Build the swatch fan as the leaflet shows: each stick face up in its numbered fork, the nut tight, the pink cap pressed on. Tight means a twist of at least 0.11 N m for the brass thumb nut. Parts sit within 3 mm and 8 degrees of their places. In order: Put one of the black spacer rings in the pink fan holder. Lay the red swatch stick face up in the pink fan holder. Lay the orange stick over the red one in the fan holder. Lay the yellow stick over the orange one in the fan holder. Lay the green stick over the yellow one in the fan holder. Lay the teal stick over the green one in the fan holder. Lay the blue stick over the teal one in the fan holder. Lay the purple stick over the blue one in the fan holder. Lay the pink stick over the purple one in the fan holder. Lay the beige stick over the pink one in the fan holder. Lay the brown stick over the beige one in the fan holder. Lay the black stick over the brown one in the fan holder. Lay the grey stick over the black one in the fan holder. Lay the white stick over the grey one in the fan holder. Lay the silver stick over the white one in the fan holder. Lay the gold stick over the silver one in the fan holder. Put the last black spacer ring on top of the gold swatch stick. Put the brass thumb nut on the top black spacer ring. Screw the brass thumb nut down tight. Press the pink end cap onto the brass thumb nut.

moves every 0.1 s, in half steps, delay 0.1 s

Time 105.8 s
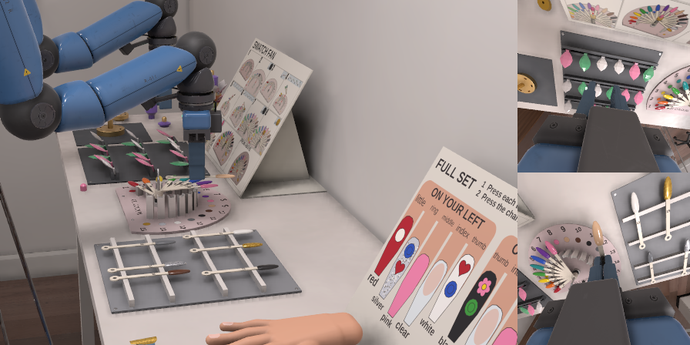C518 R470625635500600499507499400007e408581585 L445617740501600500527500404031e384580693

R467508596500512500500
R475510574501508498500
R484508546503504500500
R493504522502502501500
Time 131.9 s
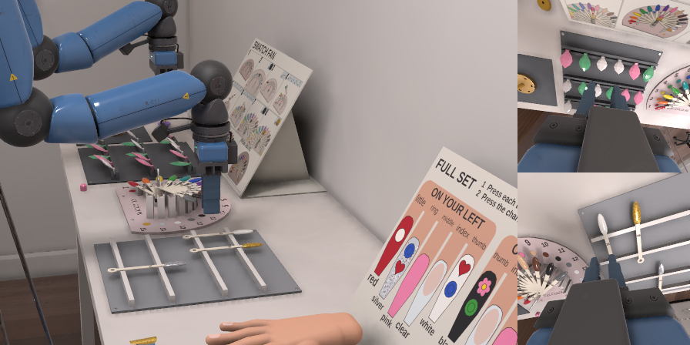C518 R480635611500600500523500403020e407582579 L445617740501600500527499404031e384580693

R502510494
hold
R500500500500500500500
hold
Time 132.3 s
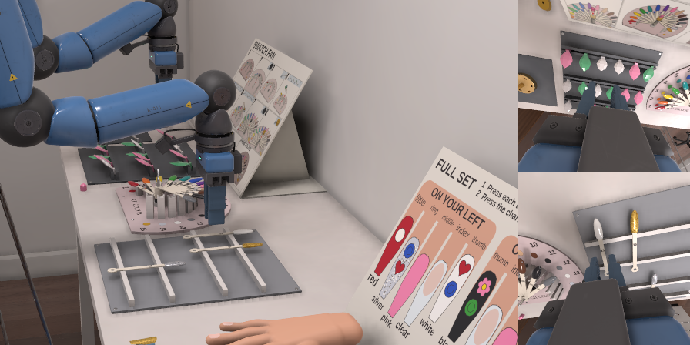C518 R480637610500600500526500404020e407582579 L445617740501600500527499404031e384580693

hold
R500514500
R500528500
R498530499
R500526500501498498480
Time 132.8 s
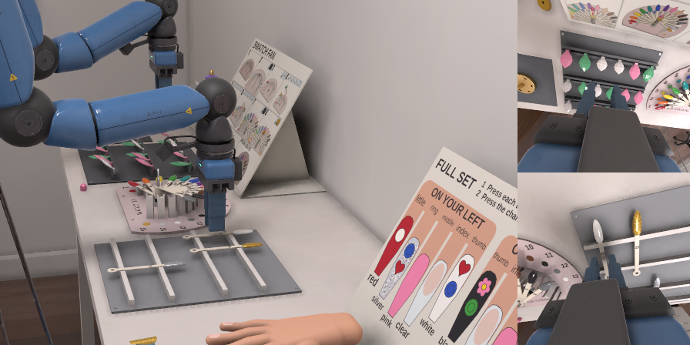C518 R480642610500600500526500404020e407582579 L445617740501600500527499404031e384580693

R500516500
R498506499500500500500
hold
hold
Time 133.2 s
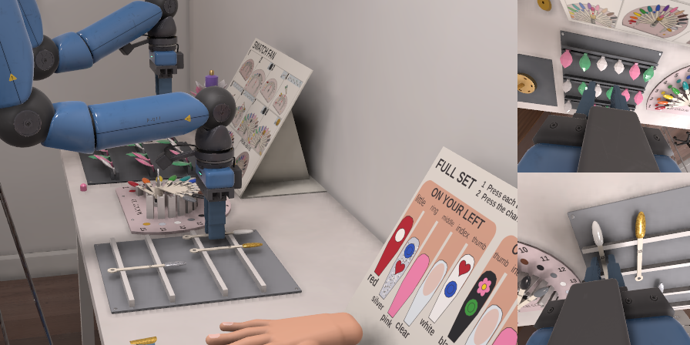C518 R480644610500600500527500404008e407582578 L445617740501600500527499404031e384580693

R499500502
hold
R500500500
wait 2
R500486500
